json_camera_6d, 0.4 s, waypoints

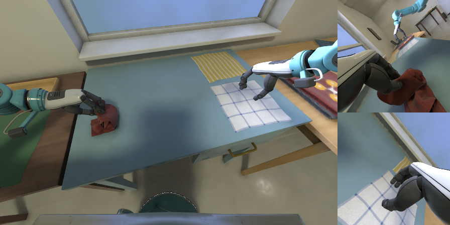R 294 -77 430, 0 58 81, -42 -74 53, 46, tips 15 17 124, 21 77 125, 4 78 125. L -243 -7 421, 47 36 81, -81 54 23, 5, tips 14 -30 125, 21 -50 125, 5 -50 127. Base. Head 0 54. Camera 1209, 0 -58 -81
{"right": {"position": [0.294, -0.077, 0.430], "rotation": [-0.907, 0.342, -0.244, -0.420, -0.735, 0.532], "gripper": 0.046, "thumb": [0.015, 0.017, 0.124], "index": [0.021, 0.077, 0.125], "middle": [0.004, 0.078, 0.125]}, "left": {"position": [-0.243, -0.007, 0.421], "rotation": [0.349, 0.762, -0.545, -0.812, 0.537, 0.230], "gripper": 0.005, "thumb": [0.014, -0.030, 0.125], "index": [0.021, -0.050, 0.125], "middle": [0.005, -0.050, 0.127]}, "base": [0.000, 0.000, 0.000], "head": [-0.001, 0.949]}

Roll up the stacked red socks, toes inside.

{"right": {"position": [0.294, -0.077, 0.431], "rotation": [-0.907, 0.345, -0.242, -0.422, -0.734, 0.533], "gripper": 0.046, "thumb": [0.015, 0.016, 0.124], "index": [0.021, 0.077, 0.125], "middle": [0.004, 0.078, 0.125]}, "left": {"position": [-0.277, 0.016, 0.431], "rotation": [0.367, 0.756, -0.542, -0.690, 0.612, 0.386], "gripper": 0.000, "thumb": [0.019, -0.065, 0.110], "index": [0.019, -0.029, 0.115], "middle": [0.005, -0.036, 0.119]}, "base": [0.000, 0.000, 0.000], "head": [0.001, 0.948]}
